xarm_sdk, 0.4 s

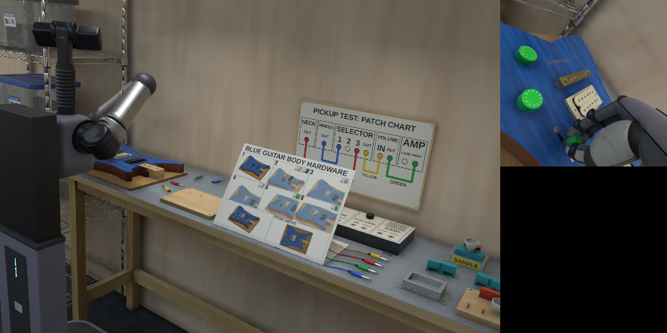R 358 146 79, 0 0 -100, 98 20 0, 3, tips 13 30 104, 21 45 106, 6 46 105, -8 35 50. Base. Camera -936 -1417 655, 80 52 -28, 56 -82 8
arm.set_servo_cartesian([358.3, 145.7, 79.3, -180.0, 0.1, 101.8])
arm.set_gripper_position(37)
arm.move_thumb(12.8, 29.6, 104.1)
arm.move_index(21.0, 45.2, 105.7)
arm.move_middle(5.5, 46.3, 104.9)
arm.move_ring(-8.3, 34.9, 50.5)
base.move(0.0, 0.0, 0.0)

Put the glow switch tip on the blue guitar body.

arm.set_servo_cartesian([357.2, 145.7, 79.4, -179.9, 0.1, 101.8])
arm.set_gripper_position(22)
arm.move_thumb(12.8, 29.7, 104.1)
arm.move_index(21.1, 45.3, 105.8)
arm.move_ring(-8.3, 34.7, 49.7)
